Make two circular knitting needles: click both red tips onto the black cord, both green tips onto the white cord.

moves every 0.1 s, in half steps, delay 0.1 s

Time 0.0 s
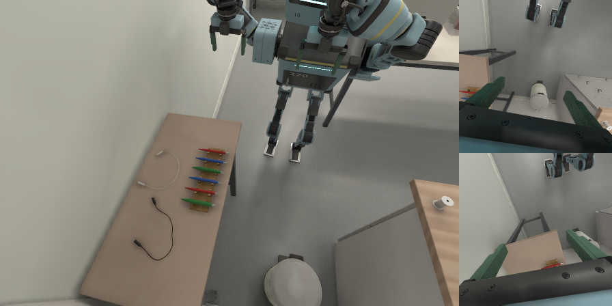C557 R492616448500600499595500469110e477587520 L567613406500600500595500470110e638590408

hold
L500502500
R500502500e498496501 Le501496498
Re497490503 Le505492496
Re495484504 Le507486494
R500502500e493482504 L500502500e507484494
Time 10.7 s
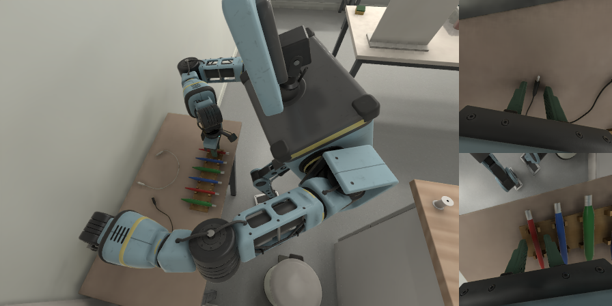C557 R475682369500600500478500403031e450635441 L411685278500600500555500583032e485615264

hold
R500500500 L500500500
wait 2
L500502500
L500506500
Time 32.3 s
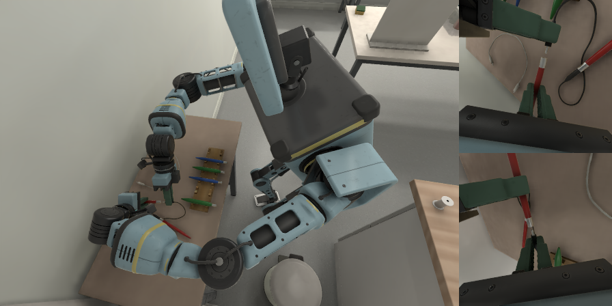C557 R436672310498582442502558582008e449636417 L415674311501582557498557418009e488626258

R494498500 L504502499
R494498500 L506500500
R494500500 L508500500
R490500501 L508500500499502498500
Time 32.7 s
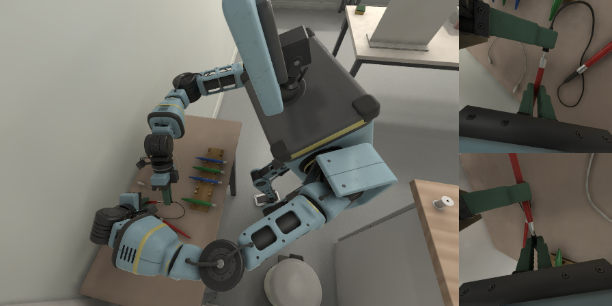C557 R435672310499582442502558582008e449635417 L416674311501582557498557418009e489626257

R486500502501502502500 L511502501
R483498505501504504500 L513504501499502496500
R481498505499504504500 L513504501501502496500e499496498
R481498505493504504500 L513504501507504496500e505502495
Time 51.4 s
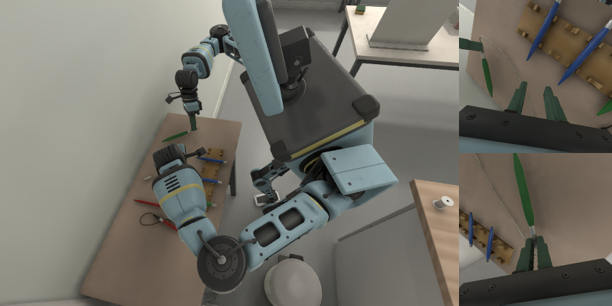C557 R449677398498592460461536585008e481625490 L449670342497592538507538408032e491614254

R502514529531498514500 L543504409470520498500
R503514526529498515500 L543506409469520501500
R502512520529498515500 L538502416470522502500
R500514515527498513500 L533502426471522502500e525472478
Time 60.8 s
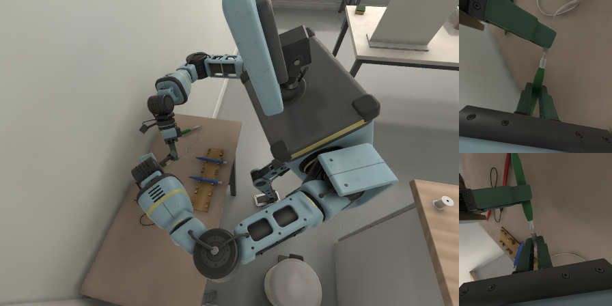C557 R435671354512581442461557572008e456638457 L418674345472582550539557428014e486623262

R488496495 L511502509
R486496496497504503500 L513504511501504498500
R484494494495504504500 L516504514
R486494496490504501500 L514504513508504500500
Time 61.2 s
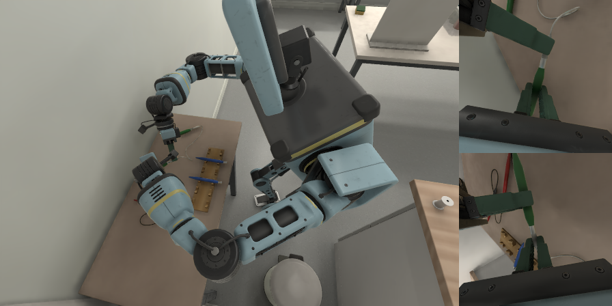C557 R434671354511580442461558572008e456638457 L418674345473582551539558428014e486623261

R484492496482504497500 L516504514516504504500
R484494494475504493500 L517506516523506508500
R484492494471504492500 L517504516526506509500e521536471
R486492494476506496500 L517504516521506507500e513524482
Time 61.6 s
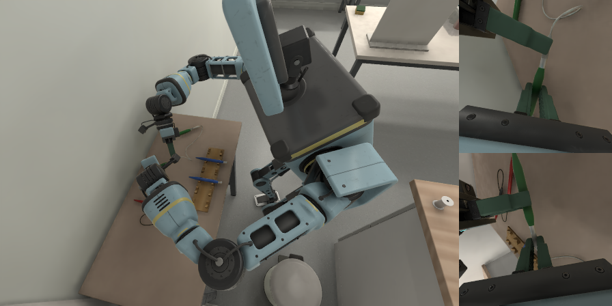C557 R434671354517572433466568565008e458641459 L418674346468573560536568436014e488627258

R486492496485506500500 L515504515511506503500e508516491
R491494496494504502500 L511504509504504501500
R495498497496502501500 L505504505
R499500498498500501500 L502504501500502500500
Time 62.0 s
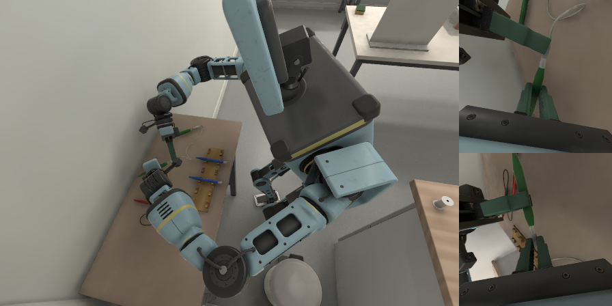C557 R434671354519567428468574560008e460644461 L418674346465568565533574441014e491630255

R500500500 L499502498499500502500
R502498499
hold
hold
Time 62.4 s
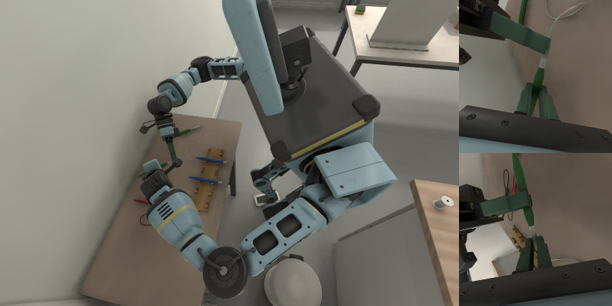C557 R435671353518566428468574560008e460645461 L418674346465567565532574441014e491630254

hold
L498502499500500500518
hold
hold
hold
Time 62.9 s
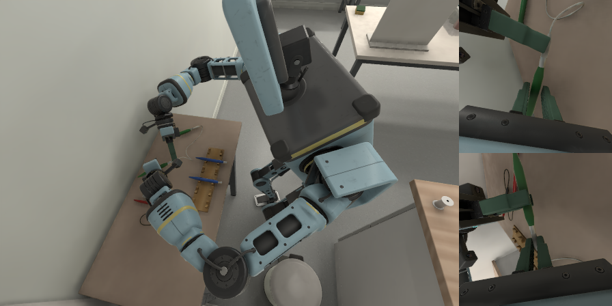C557 R435671353519566427468574559008e460645461 L418674345465567565532574441032e491631254

L500496500
L503492495
L507486488
L511480480498500501500
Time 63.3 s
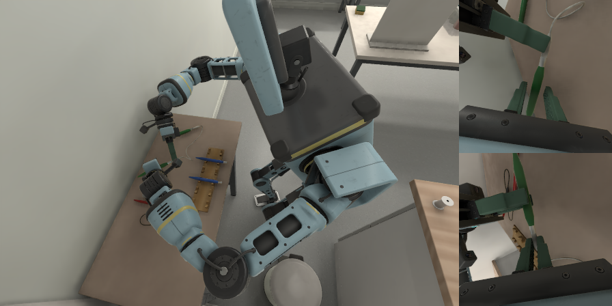C557 R435671354519566427468574559008e460645461 L418673345465568565532574441032e491630254

R500502500505498503500 L513474471491500496500
R498504501512494507500 L512470463481500491500
R498506501520492511500 L512466455475500486528
R500510500525490514500e478468473 L512462447472500483500
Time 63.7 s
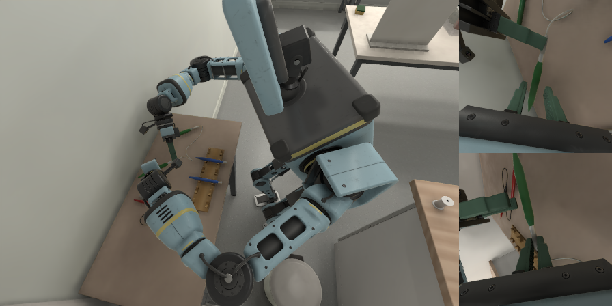C557 R435671354518570431465571562008e459643460 L421668339467573560534569436032e493625251

R498512499528490517500 L512458438470500484500e501438502
R496514499528490519500 L513456436470500484500e503436503
R498514499528490519500 L511456437470500484500
R496516499526490520500 L511462443470502484500
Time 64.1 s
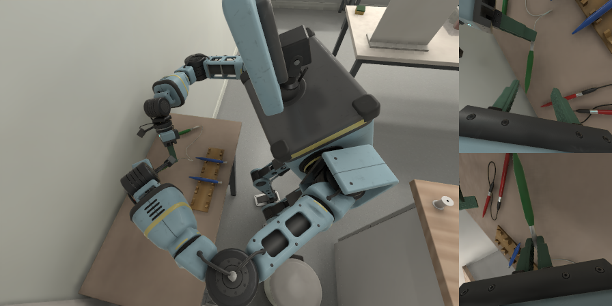C557 R434674353513585449452550572008e454635452 L424658325477589541542547422060e494610251

R496518499526490520500 L508472456473500485500
R496516499527490521500 L506480471476500488500
R498514499527490521500 L504490484483500490500
R498514501525488522500 L502496493
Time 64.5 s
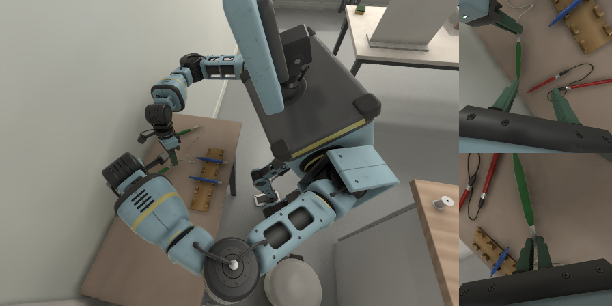C557 R433677353504594466442530576008e451633446 L425653317486596525545528416060e492605254

R498514501525488522500
R498514501523490521500
R498514499517492516500
R498514501511496509500 L498500501
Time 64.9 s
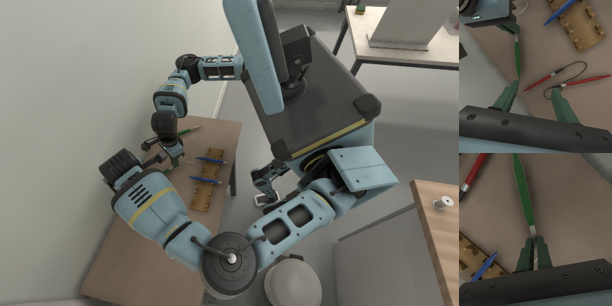C557 R433680353491598483433506574008e449629439 L426652316488597522546525415060e492604256

R500512500
R500508500
R502506499500500500518
R500502500
